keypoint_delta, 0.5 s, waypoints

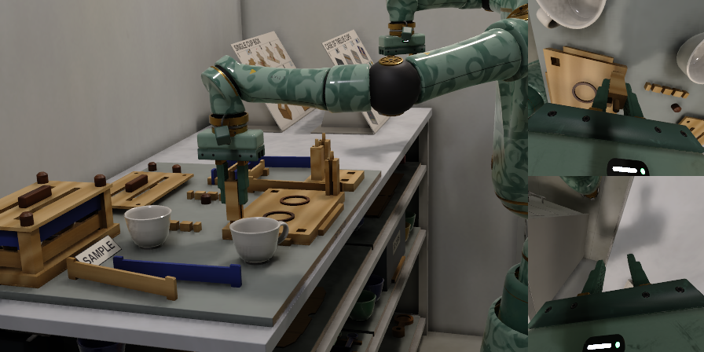R 346 321 2092, 0 100 0, -98 0 -21, 40. L -73 409 1395, 1 100 1, -95 0 32, 24. Base. Camera 500, -1 26 97, 100 5 0

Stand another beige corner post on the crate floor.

R500500500 L501514500522499493477499508
